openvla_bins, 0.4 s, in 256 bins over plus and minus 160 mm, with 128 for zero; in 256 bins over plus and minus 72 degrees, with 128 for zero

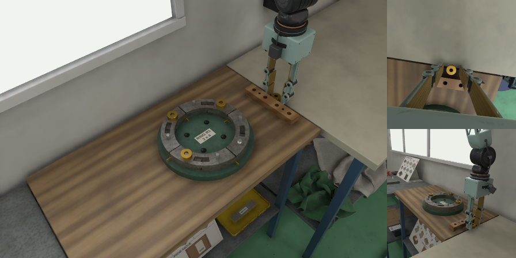R 278 -121 1080, 5 66 75, 65 55 -53, 52. Base. Camera 1585, -5 -67 -74

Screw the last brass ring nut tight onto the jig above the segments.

128 128 128 128 128 128 20 128 128 128
